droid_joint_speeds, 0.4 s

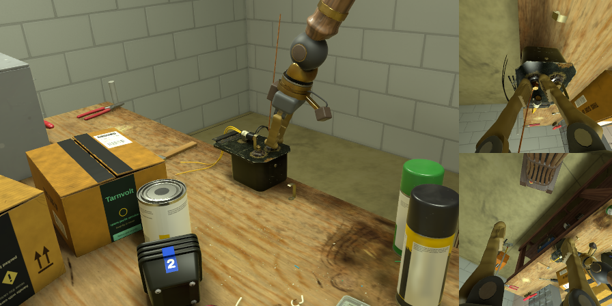R joints 130 10 80 98 128 84 -99, 363 20 379, 0 0 -100, 0 100 0, 100. L joints 123 18 5 94 -38 -10 14, 563 300 103, 35 -5 -94, 12 99 0, 15. Torso joints 460. Camera 322 1119 468, 36 -83 -42, -93 -37 -6

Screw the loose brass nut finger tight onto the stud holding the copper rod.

[0.00, 0.02, 0.00, 0.02, 0.00, 0.00, 0.00, 0.00, -0.24, 0.81, 0.79, -0.25, -0.47, -0.64, -1.44, 0.92, 0.000]
